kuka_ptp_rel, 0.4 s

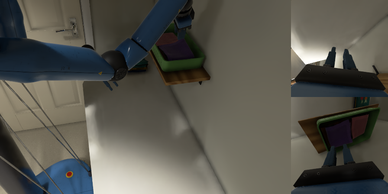R joints -21 57 77 15 -110 29, 681 76 1339, 28 37 -89, -6 93 37, 24. L joints 28 -14 106 44 -80 -117, 428 231 960, 50 -50 -70, 86 22 46, 26. Torso joints 842. Base. Camera 304 -658 1759, 24 68 -70, 96 -27 7

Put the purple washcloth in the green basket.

R: PTP_REL {A1 -0.90, A2 -8.35, A3 16.55, A4 -1.14, A5 -3.29, A6 1.89}
R: GRIP(40.0)
L: PTP_REL {A1 0.02, A2 0.04, A3 -0.07, A4 0.01, A5 0.00, A6 -0.02}
